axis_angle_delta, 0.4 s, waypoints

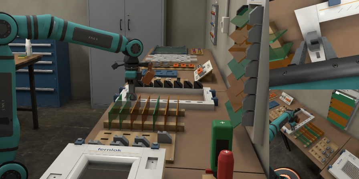R 606 149 53, -1 0 -100, 29 96 0, 38. Base. Camera 393 -1343 483, 14 96 -26, 99 -15 -1

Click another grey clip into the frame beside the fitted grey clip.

position: -0.2 -0.4 3.7
base: 0.0 0.0 0.0
